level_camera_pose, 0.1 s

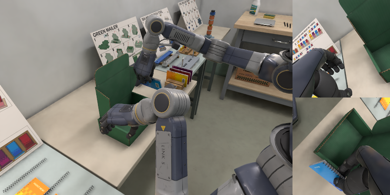R 15 439 743, 11 89 45, -48 44 -76, 1, tips 15 34 124, 21 50 126, 5 51 123, -13 49 122, -28 49 109. L -80 438 429, -22 97 11, 87 24 -43, 47, tips 15 -16 124, 21 -77 125, 4 -77 125, -12 -78 121, -27 -80 110. Base. Camera 1402, 0 59 81, 100 0 0
R504610436511589545452544424001t500500500i500500500m500500500r500500500l500500500 L480609357478597511587524457047t500500500i500500500m500500500r500500500l500500500 B500500500

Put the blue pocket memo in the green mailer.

R496611426514586549453549426000t502519493i499491497r501497498
